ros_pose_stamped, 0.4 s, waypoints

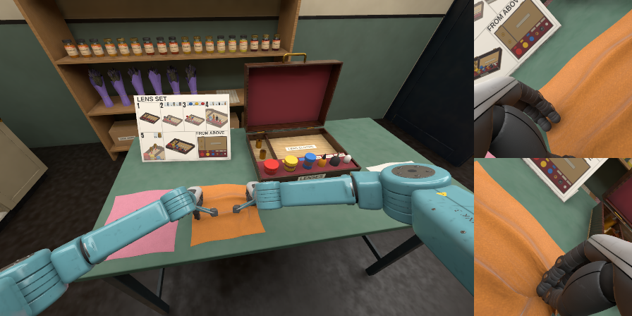R 512 -97 15, 0 0 -100, 100 1 0, 0, tips 15 50 120, 24 50 124, 5 56 125. L 505 100 17, 1 0 -100, -100 0 -1, 45, tips 15 -17 124, 21 -77 125, 4 -77 125. Base. Head -5 42. Camera 130 -7 595, 74 -6 -67, -9 -100 0
right_pose: {position: {x: 0.5118, y: -0.0965, z: 0.0148}, orientation: {x: 0.703, y: 0.711, z: 0.003, w: 0.001}}
right_gripper: {position: 0.0000}
right_thumb: {thumb_x: 0.0148, thumb_y: 0.0496, thumb_z: 0.1204}
right_index: {index_x: 0.0241, index_y: 0.0505, index_z: 0.1235}
right_middle: {middle_x: 0.0046, middle_y: 0.0558, middle_z: 0.1250}
left_pose: {position: {x: 0.5049, y: 0.0997, z: 0.0174}, orientation: {x: -0.708, y: 0.707, z: -0.005, w: 0.001}}
left_gripper: {position: 0.0452}
left_thumb: {thumb_x: 0.0151, thumb_y: -0.0168, thumb_z: 0.1242}
left_index: {index_x: 0.0213, index_y: -0.0771, index_z: 0.1254}
left_middle: {middle_x: 0.0037, middle_y: -0.0769, middle_z: 0.1249}
base: {forward: 0.0000, left: 0.0000, turn_left: 0.000}
head: {pan: -0.086, tilt: 0.734}

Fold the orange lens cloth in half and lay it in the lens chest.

right_pose: {position: {x: 0.5117, y: -0.0965, z: 0.0132}, orientation: {x: 0.703, y: 0.712, z: 0.003, w: 0.000}}
right_thumb: {thumb_x: 0.0184, thumb_y: 0.0663, thumb_z: 0.1117}
right_index: {index_x: 0.0198, index_y: 0.0375, index_z: 0.1169}
right_middle: {middle_x: 0.0048, middle_y: 0.0468, middle_z: 0.1205}
left_pose: {position: {x: 0.5050, y: 0.1001, z: 0.0134}, orientation: {x: -0.708, y: 0.707, z: -0.004, w: 0.001}}
left_gripper: {position: 0.0453}
left_thumb: {thumb_x: 0.0153, thumb_y: -0.0168, thumb_z: 0.1245}
left_index: {index_x: 0.0214, index_y: -0.0765, index_z: 0.1256}
head: {pan: -0.084, tilt: 0.733}
